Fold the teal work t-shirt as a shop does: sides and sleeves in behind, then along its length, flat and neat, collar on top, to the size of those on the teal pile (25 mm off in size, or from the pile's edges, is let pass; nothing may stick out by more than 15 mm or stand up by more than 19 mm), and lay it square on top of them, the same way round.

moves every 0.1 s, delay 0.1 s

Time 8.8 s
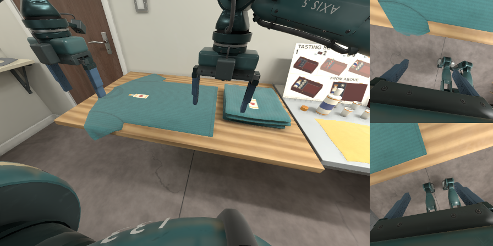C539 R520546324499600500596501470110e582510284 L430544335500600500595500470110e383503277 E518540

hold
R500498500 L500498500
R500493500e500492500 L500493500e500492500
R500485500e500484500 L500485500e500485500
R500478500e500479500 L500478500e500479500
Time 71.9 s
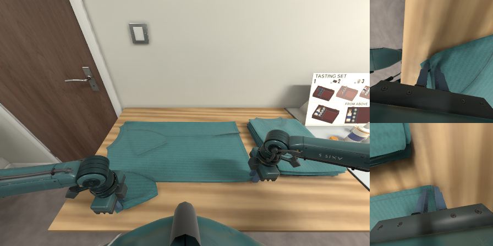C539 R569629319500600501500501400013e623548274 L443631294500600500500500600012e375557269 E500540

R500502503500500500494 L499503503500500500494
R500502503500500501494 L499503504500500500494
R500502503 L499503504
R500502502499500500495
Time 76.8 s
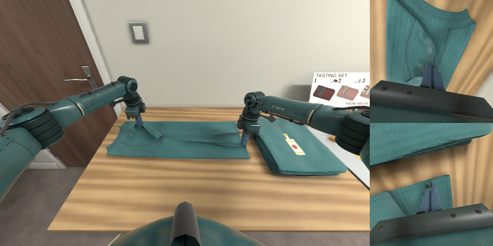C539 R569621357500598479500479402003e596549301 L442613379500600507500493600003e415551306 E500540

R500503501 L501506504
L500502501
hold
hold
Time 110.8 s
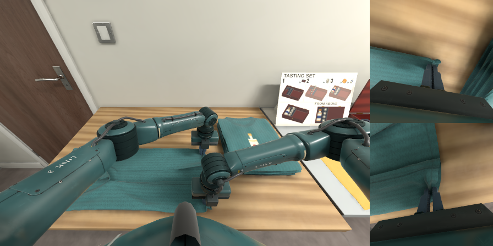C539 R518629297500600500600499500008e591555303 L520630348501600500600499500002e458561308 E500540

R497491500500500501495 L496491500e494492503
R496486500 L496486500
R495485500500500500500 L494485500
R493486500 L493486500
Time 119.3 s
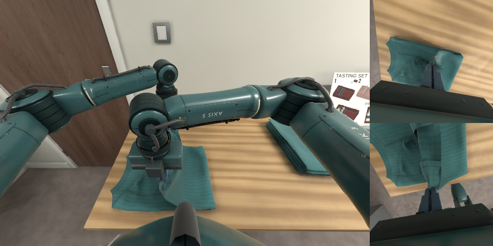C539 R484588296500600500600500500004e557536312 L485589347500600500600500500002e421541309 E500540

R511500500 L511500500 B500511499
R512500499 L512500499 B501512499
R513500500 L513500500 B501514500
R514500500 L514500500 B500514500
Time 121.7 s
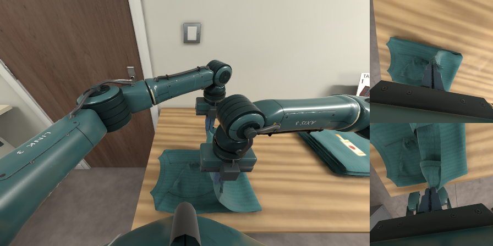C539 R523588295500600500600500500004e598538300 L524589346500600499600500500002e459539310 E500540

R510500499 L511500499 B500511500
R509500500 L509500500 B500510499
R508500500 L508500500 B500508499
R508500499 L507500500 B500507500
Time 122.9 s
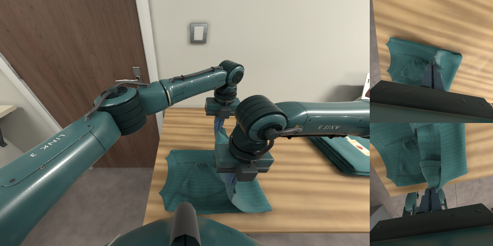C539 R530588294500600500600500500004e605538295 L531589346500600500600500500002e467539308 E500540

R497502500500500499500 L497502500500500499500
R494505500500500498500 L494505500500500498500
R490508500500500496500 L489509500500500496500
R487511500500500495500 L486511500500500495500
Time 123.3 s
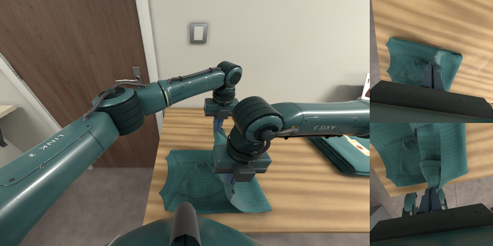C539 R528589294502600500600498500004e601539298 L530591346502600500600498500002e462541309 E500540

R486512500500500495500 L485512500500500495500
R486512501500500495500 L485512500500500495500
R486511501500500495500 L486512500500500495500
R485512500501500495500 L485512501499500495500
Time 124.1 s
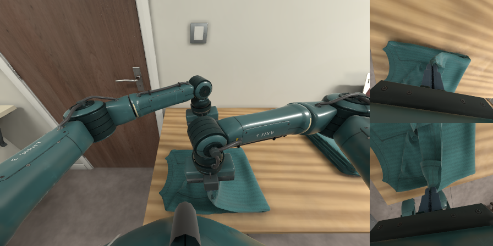C539 R516599295517599500599483500004e579543309 L517601346517599500599483501002e440551311 E500540

R486512500500499495500 L485512500500500495500
R486512500500500495500 L486512500500500495500
R486511500500500495500 L486512500500500495500
R485512500500500495500e473496504 L486512500500500494500e478508495
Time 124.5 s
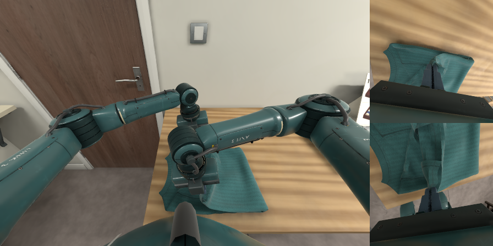C539 R510605295525597500597475501004e568545311 L511606346524597500597476501002e431556309 E500540

R485512500500500495500e473489504 L486512500500500494500
R486511500500500495500 L485512500500500495500
R486511500500500495500 L486513500500500495500
R486512500500500495500 L486512500500500495500
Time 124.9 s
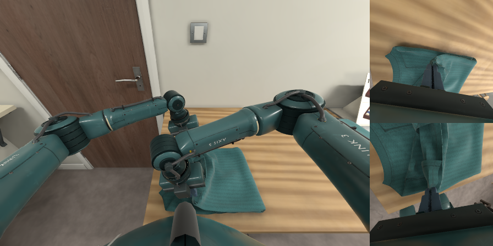C539 R504609295532595500595468501004e557544312 L505611346532595500595468501002e422560307 E500540

R485512500501500495500 L486512500500500494500
R486512500501500495500 L486511500500500494500
R489509500500500496500 L489509500500500496500
R493506500500500497500 L492507500500500498500
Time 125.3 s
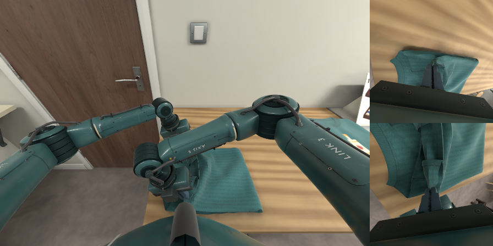C539 R498614294539592500592461500004e547547311 L499616346539592500592461501002e415564303 E500540

R497503500 L497503500500500499500
R499501500 L499501500
hold
hold
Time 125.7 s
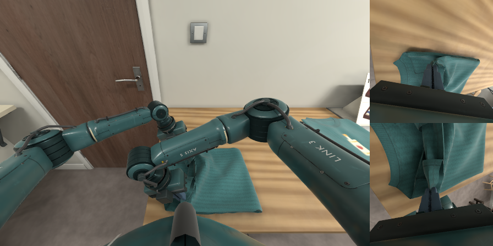C539 R497616295541591500591459500004e545547311 L498617346540592500592460501002e414565302 E500540

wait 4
R497501500 L498501500500500499500
R494503500 L495502500
R491504500500500499500 L491504500500500499500
R489505500 L489505500
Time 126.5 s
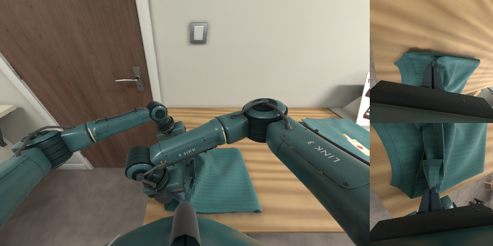C539 R495616295541591500591459500004e544548311 L497618346541591500591459501002e413565302 E500540

R488506500500500499500 L487506500500500498500
R487506500500500499500 L487506500
R487506500500500499500 L487506500
R487506500500500499500 L488506500500500499500
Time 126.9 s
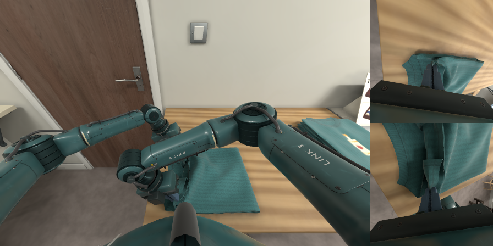C539 R490619295543590500590457500004e537550309 L491620346543590500590457501002e408567299 E500540

R488506500500500499500 L488506500500500498500
R488506500500500499500 L487506500e490499494
R487506500500500499500 L487506500500500499500
R488506500501500499500 L488506500500500499500
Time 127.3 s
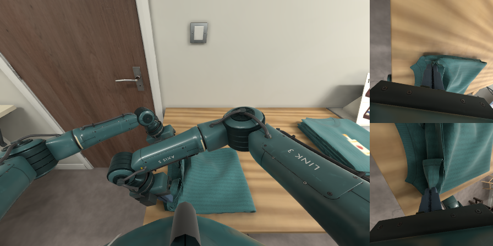C539 R485621295544590500590456500004e532551307 L486623346544590500590456501002e405567297 E500540

R491506500 L491506500
R493504500 L493504500
hold
hold
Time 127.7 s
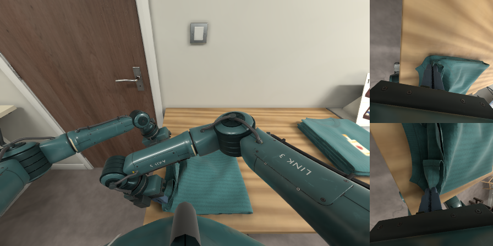C539 R481624295545589501589455500004e528553305 L482625346545589500589455501002e402568295 E500540

hold
R500500500499500499500
hold
hold
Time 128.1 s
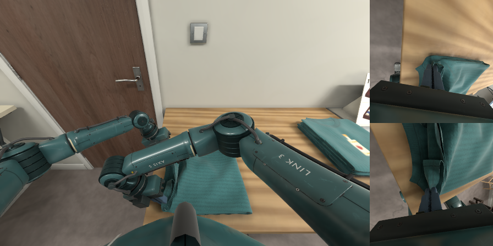C539 R481624295546589500589454500004e527553305 L482625346545589500589455501002e402568295 E500540

hold
hold
R498500500500500502510 L498500500500500501510
R496501500500500503516 L496501500500500503518
R495501500500500504500 L495501500500500504500
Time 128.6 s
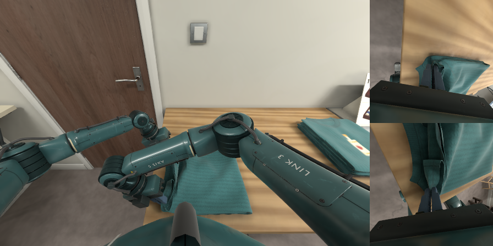C539 R480624294545589500589455501009e527553305 L482625346544590500590456501009e402568295 E500540

R495501500500500504512 L495501500500500504512
R495501500500500504500 L495500500500500504500
R495501500500500504500 L495500500500500504500
hold
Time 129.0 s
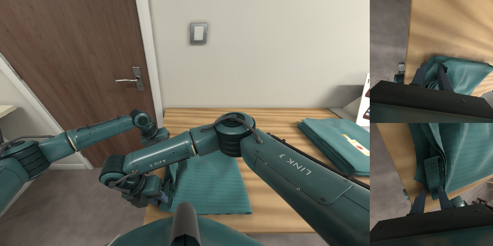C539 R478624294540592500592460501030e528553305 L479626346539592500592461501030e402567295 E500540

R499500500 L499501500
hold
hold
hold
R497494500500500501500 L497494500500500501500
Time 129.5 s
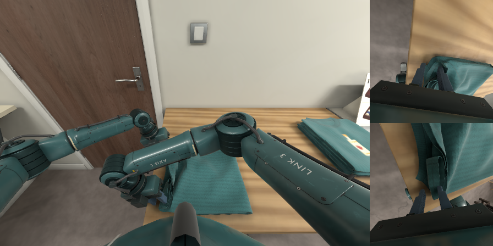C539 R478624294538593500593462501030e528554305 L479626346537593500593463501030e403566296 E500540

R494488500500500503500 L494488500500500503500
R493481500500500505500 L493481500500500504500
R496478500500500506500 L495477500500500506500
R502476500500500508500 L502476500500500508500
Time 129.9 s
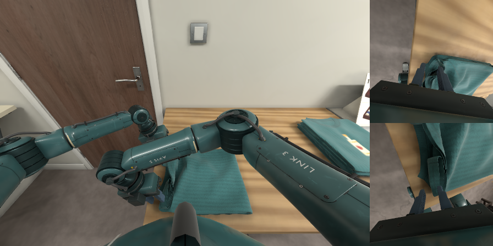C539 R476620294534594500594466501030e529551306 L477621346534594500594466500030e402564296 E500540

R509477500500500509500 L510477500500500509500
R518480501500500509500 L518480500500500510500
R524484500500500509500 L523484500500500510500
R526490500500501509500 L526490500500500509500e531487517
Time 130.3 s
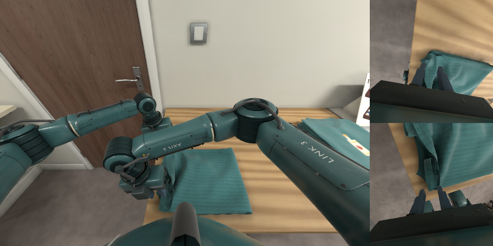C539 R480609295520598501598480501030e545545311 L482611346520598501598480501030e411557303 E500540

R525496500499500508500 L526495500500500508500
R525500500499500507500 L525499500500500507500
R526501499500500506500 L525501500500500507500
R527502499500500505500 L527501500500500506500
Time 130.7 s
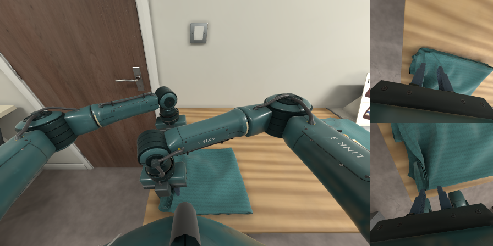C539 R491607295508600500600492500030e562545312 L492609346509600500600491500030e424553309 E500540

R527503500500500505500 L527502500500500506500
R522503501500500505500 L522503500500500505500
R515502500499500503500 L515502500500500503500
R508501500 L508501500500500501500
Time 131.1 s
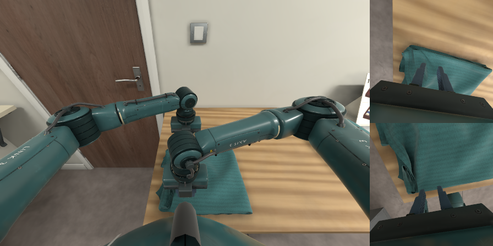C539 R501608295501600501600499501030e573546310 L502610346501600500600499500030e435553310 E500540

R502500500500500500500
R500500500
hold
R500501500500500500497 L500500500500500500497
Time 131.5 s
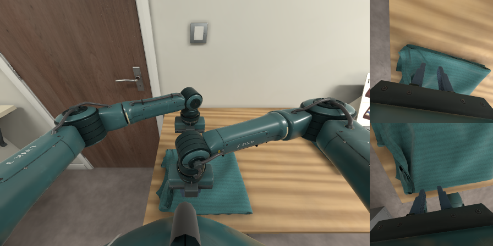C539 R503608295500600500600500501030e576546309 L504610346500600500600500500030e438553311 E500540

R500503500 L502504499
R500507501500500500495 L505509498500500500494
R499511502 L507514497
R498515502500500500495 L507518496500500500494
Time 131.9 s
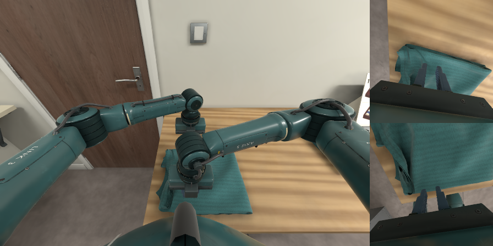C539 R503610295500600500600500501022e576548309 L505612345500600500600500500022e439555310 E500540

R496516503 L505518496
R496516503500500500497 L502518496500500500497
R494516503 L500516497e500505499
R493517503 L497515497
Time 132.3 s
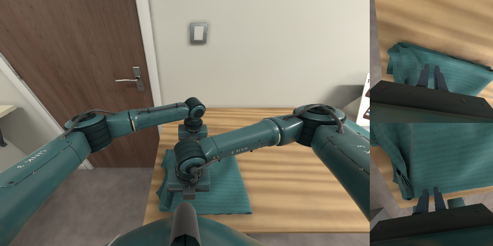C539 R501616296500600500600500501014e574551309 L507619343500600500600500500013e440558310 E500540

R490516503 L492514497
R487513503 L488512497
R485508503 L486507498
R486504501500500500497 L484503499
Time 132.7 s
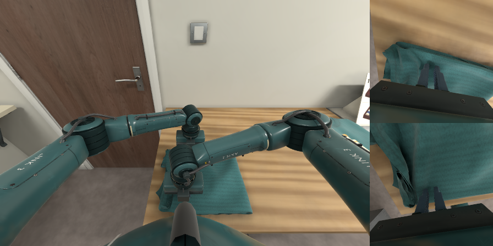C539 R497623297500600500600500500014e570555309 L504625342500600500600500500013e437560309 E500540

R486502500 L482501499500500500497
R486501500 L480501500
R485501500 L479501500
R485501500 L479501500
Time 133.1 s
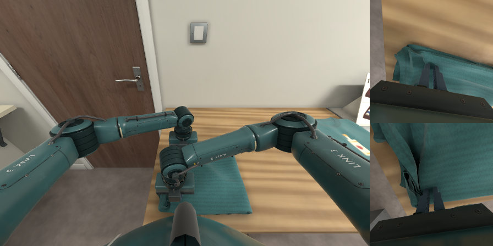C539 R490624298500600500600500500011e562556310 L496626342500600500600500500010e428561308 E500540

R484501500 L479501501
R484501500 L479501501
R483502500 L480502500e483496496
R483503500 L480502500
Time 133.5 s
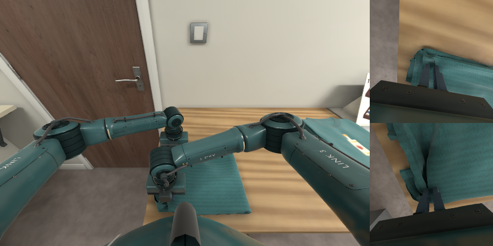C539 R484625298501600500600499500011e555557310 L487626342500600500600500500010e420560306 E500540

R483503499 L481502500
R482503499 L480503500
R480502500 L480502500
R479502501 L479502500
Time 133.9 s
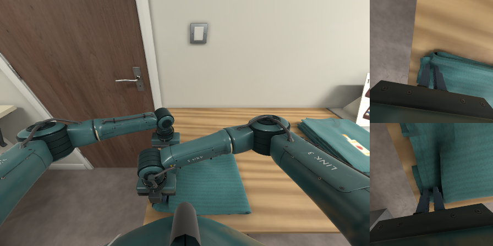C539 R476626297500600500600500500011e548559309 L478628342500600500600500500010e414560304 E500540

R480502500 L480502500
R482501500 L481500500
R487495500 L485495500
R493489500 L490489500
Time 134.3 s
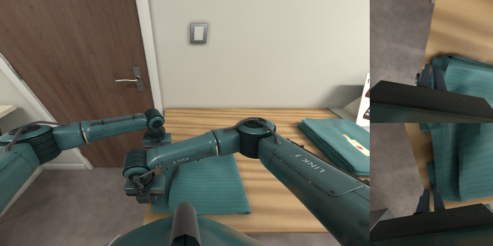C539 R468627297501600500600499500011e541559308 L470628342500600500600500500010e408559301 E500540

R497483501 L494483501
R499480500500500500503 L497480502500500500504
R503481499 L501482501
R508484499500500500505 L506485501
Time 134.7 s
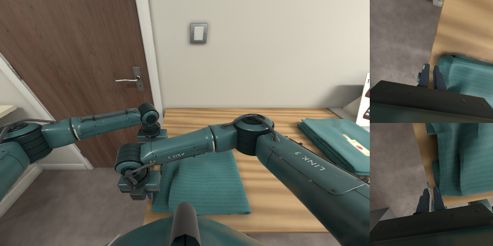C539 R466620297500600500600500500012e540556309 L468622342500600500600500500014e406557301 E500540

R513486499 L512486501
R517488498 L515487502500500500504e512493508
R520489498 L518489502e513492508
R521490499500500500505 L519491502500500500503
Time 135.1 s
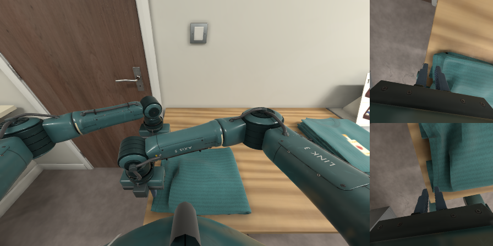C539 R473613297500600500600500501017e547552311 L473615343500600500600500500018e410553304 E500540

R520493499 L518493502
R518496498 L517495502
R518496498 L517496501
R518496499500500500505 L518496501500500500505
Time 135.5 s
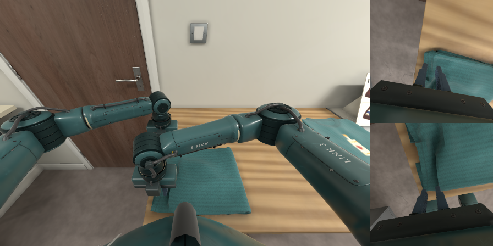C539 R481611296500600500600500501022e555550311 L480612344500600500600500500021e416553306 E500540

R519497499 L519497501
R519498499 L518498501
R519498499 L518498501
R519498499500500499505 L519498501500500500505
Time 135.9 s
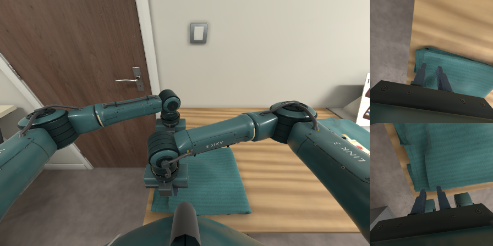C539 R489609296500600500600500501027e564549311 L488611344500600500600500500026e423552309 E500540

R520499499 L520498501
R520499499 L521498501
R520499499 L521499501
R520499499500500500503 L521499501500500500503
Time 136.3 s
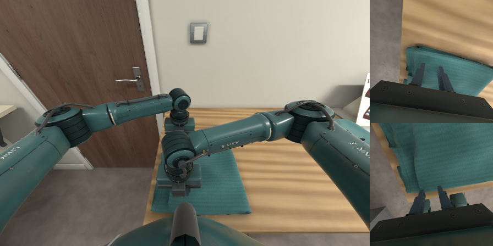C539 R497609295500600500600500501032e572548310 L497610345500600500600500500031e432553310 E500540

R517499500 L517500501
R511500500 L512500500
R505500500 L506500500
Le500497500
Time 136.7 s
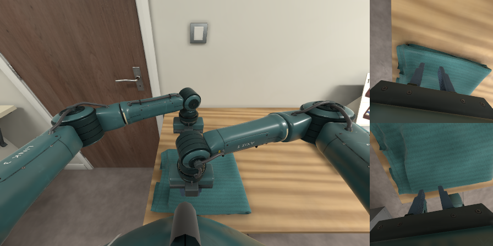C539 R503609295500600500600500501035e577548309 L503610345500600500600500501034e437553311 E500540

hold
R500500500
R500500500500501500500 L500500500500501500500
R500500500500504500500 L500500500500504500500
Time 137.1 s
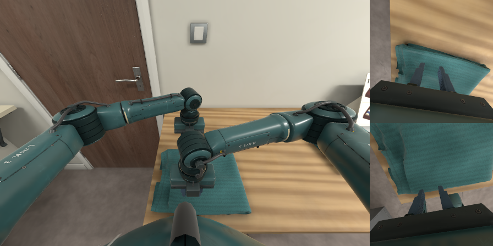C539 R504608295500600500600500501035e577548309 L504610345500600500600500501034e437552311 E500540

R500500500499507501503 L500500500500507500503
R500499499499512501500 L500499501500512501500
R500499499500516501500 L500499501499516501500
R500499498500518501500 L500499501499518501500
